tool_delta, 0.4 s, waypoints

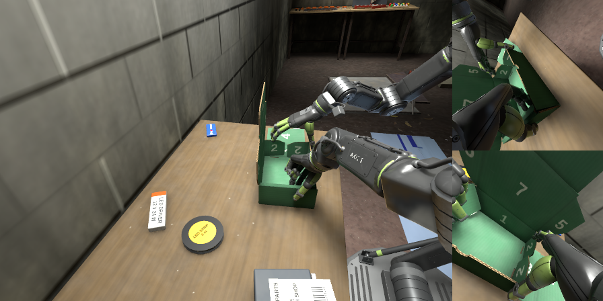R 211 489 736, -7 100 0, -98 -7 19, 96, tips 21 -9 124, 21 125 111, 4 127 111, -12 126 108, -30 122 87. L 164 505 524, -43 90 -11, -11 -17 -98, 34, tips 15 -21 125, 24 -72 125, 6 -68 125, -10 -40 66, -21 -39 60. Base. Camera 1356, -4 56 83, 100 6 0

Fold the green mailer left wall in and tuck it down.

R500500506503500500500t510506501i500500500m500495503r500500500l500500500 L502502507497500500466t506452479i497524493m499522490r500500497l500500497 B500500500
